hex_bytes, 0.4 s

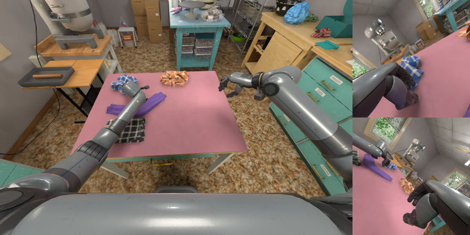R 242 396 439, -19 95 23, -62 -30 73, 30, tips 17 24 124, 26 70 125, 6 70 125, -15 70 121. L -293 564 605, -12 97 21, 49 24 -84, 18, tips 17 -30 123, 25 -65 124, 6 -65 125, -14 -65 121. Base. Head 0 54. Camera 700, 0 81 58, 100 0 0

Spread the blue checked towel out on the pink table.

800800800800800800B018008008008008008008008008008008008007FE7EB7A97DC7F681FAA87FA81F8078057F48008007F4800800800800800800800800800
